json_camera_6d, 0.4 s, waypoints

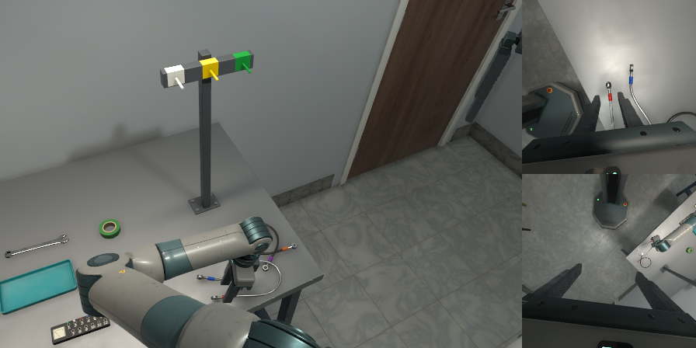R 391 -70 654, -9 68 73, -90 -37 24, 128. L -94 318 1179, -30 68 67, -16 -73 66, 42. Camera 1135, 9 -68 -73
{"right": {"position": [0.391, -0.070, 0.654], "rotation": [-0.430, 0.633, -0.643, -0.898, -0.370, 0.237], "gripper": 0.128}, "left": {"position": [-0.094, 0.318, 1.179], "rotation": [-0.940, -0.088, -0.330, -0.164, -0.731, 0.662], "gripper": 0.042}}

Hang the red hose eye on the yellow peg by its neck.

{"right": {"position": [0.391, -0.070, 0.654], "rotation": [-0.431, 0.634, -0.643, -0.898, -0.370, 0.237], "gripper": 0.128}, "left": {"position": [-0.093, 0.332, 1.197], "rotation": [-0.939, -0.106, -0.326, -0.147, -0.735, 0.662], "gripper": 0.028}}
